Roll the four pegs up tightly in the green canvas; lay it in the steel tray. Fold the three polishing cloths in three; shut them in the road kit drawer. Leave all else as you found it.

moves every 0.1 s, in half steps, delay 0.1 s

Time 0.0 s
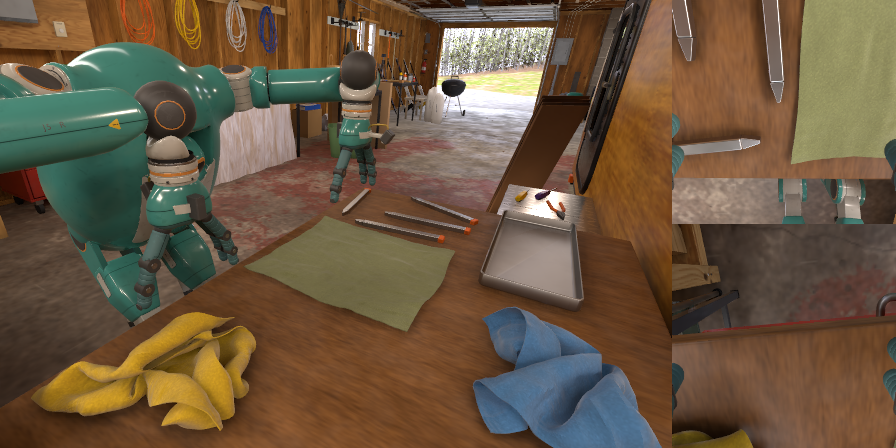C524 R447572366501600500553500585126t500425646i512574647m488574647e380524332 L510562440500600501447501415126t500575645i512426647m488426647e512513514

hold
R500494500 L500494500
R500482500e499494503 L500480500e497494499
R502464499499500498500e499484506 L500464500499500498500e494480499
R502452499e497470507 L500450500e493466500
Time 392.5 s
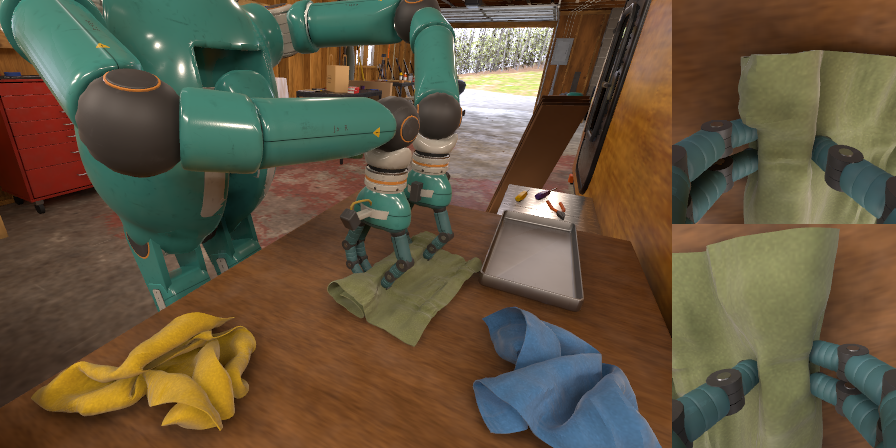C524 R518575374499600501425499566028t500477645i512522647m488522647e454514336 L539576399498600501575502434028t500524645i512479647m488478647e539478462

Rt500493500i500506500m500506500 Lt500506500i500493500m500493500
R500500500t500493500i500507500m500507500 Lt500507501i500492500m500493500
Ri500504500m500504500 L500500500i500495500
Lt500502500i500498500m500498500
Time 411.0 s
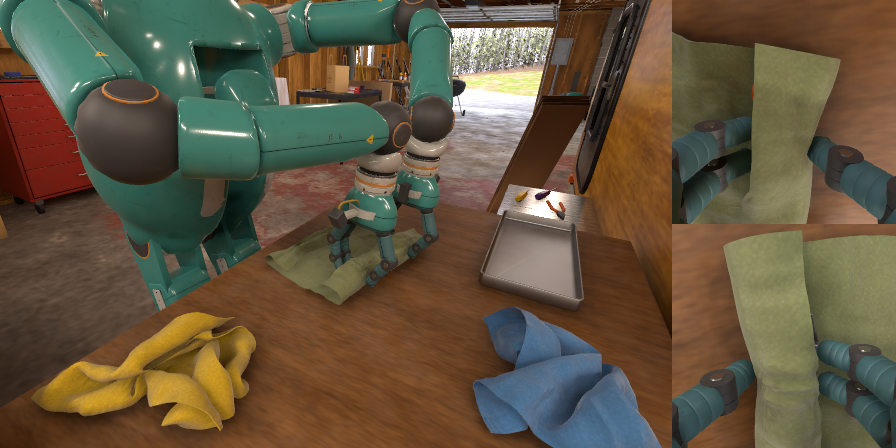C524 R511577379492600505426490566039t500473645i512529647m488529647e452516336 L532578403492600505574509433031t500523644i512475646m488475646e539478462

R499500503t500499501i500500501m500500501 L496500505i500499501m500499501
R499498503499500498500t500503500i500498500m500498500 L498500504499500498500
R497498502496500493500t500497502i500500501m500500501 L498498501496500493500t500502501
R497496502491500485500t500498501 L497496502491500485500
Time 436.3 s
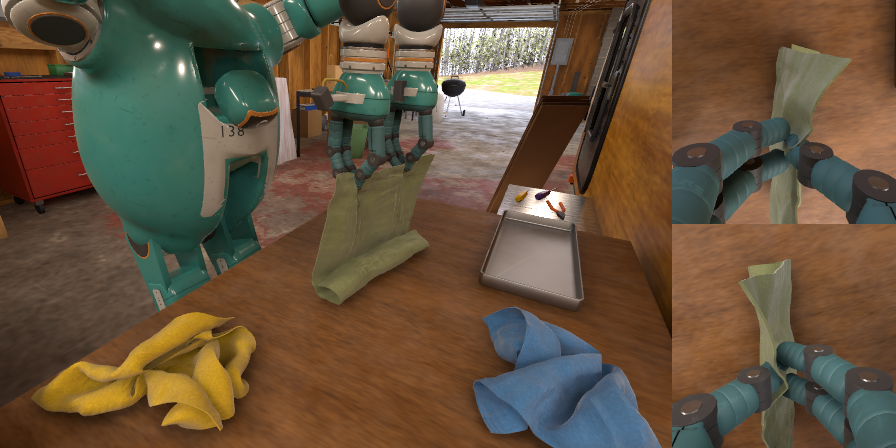C524 R508538381499600500426499567000t500495646i512503647m488503647e454441346 L530538406500600500574500433000t500506646i512496647m488497647e535449473

R526506477 L526506477
R526508477 L528508478
R526508477499500498500 L527508476499500498500
R524510478 L524510478
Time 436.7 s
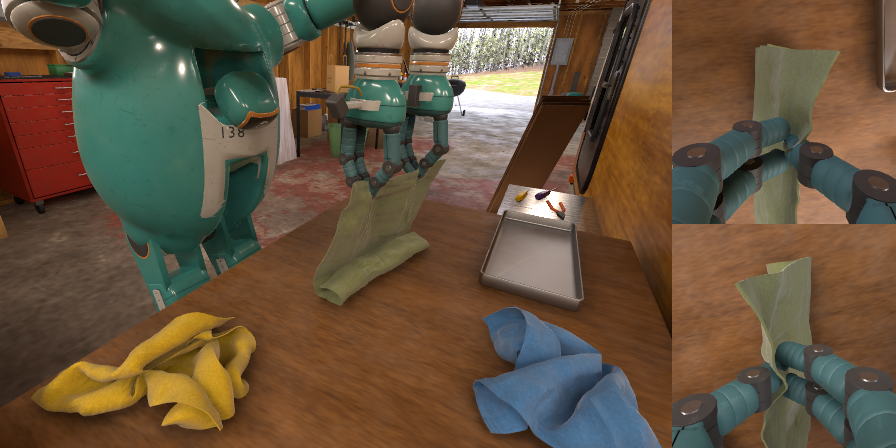C524 R513539376500600500426500567000t500495646i512503647m488503647e456444345 L535540401500600500574499433000t500506646i512496647m488497647e536452470

R522510479496500498500 L522510479498500497500
R522512482 L522512482e496508482
R520514483499500498500 L522514482
R520516483500500496500 L521516480498500497500
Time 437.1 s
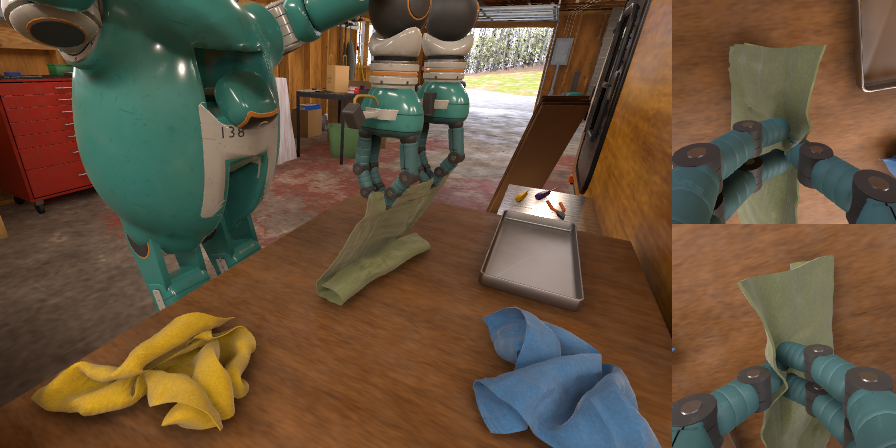C524 R518541372501600499425502567000t500495646i512503647m488503647e458448345 L540542397502600499574498433000t500506646i512496647m488497647e535455466

R517520482 L519520481
R517518482498500497500e509512504 L518518484498500497500
R517518485e510510505 L517518485498500497500
R517520485498500497500 L517520485498500497500
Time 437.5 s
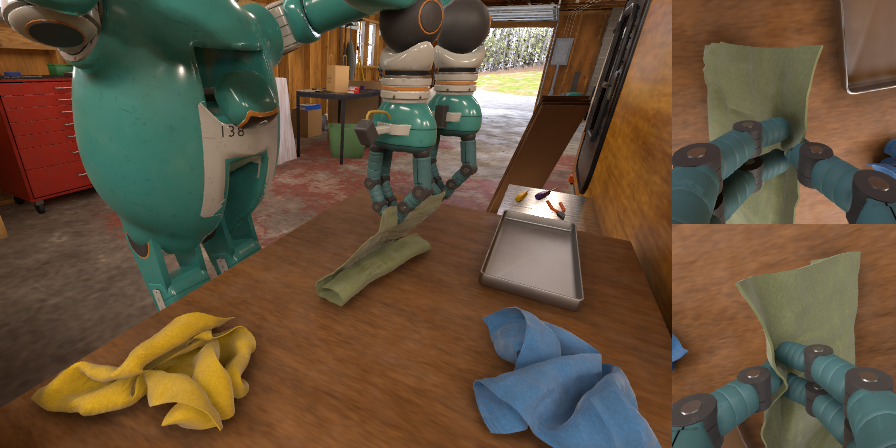C524 R522545367504600498426504567000t500495646i512503647m488503647e460451344 L545546393504600498574496433000t500506646i512496647m488497647e535458462

R515524486498500497500 L517526485498498497500
R515520486497500495500 L517522485
R513522487 L516522488498500497500
R513526487498500497500 L514524489497500495500
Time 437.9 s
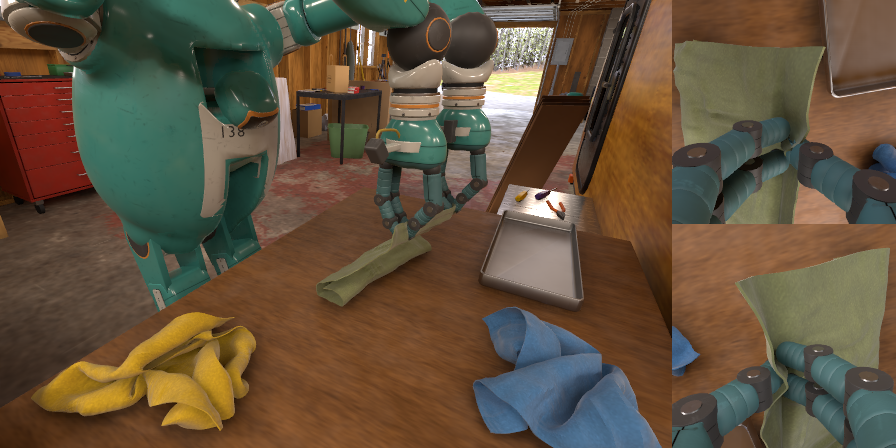C524 R526550364506600496426507567000t500495646i512503647m488503647e462455345 L549551389506600497575493434000t500506646i512496647m488497647e535462459

R513526490497500495500 L513526490497500495500
R510526489497500495500 L511528488497500495500
R510526489497500495500 L511528491497500495500
R509528492497500495500e510512508 L509528492497500495500
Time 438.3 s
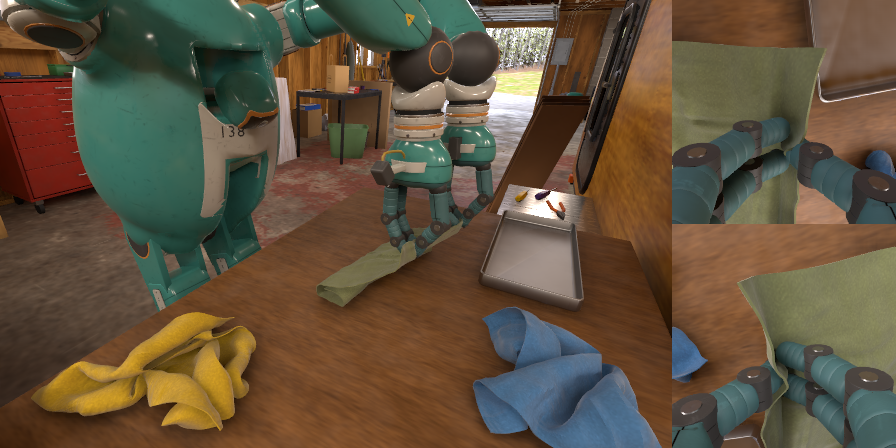C524 R529555362509599495426510566000t500495646i512503647m488503647e463459345 L551556387509599495574490434000t500506646i512496647m488497647e535466456

R507530493497500495500e510512508 L509528492497500495500
R507528493497500495500e509514506 L507528493497500495500
R506530494497500495500e509516504 L506532494497500495500
R504528495497500495500e509514504 L506530494497500495500
